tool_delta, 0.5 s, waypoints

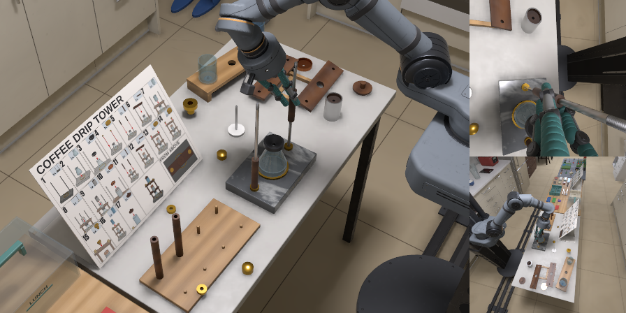R 141 1156 1231, 46 88 10, 87 -47 17, 20. Base. Camera 1369, 0 74 67, 100 0 0

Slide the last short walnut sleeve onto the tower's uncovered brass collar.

R499464565500500500492 B500500500
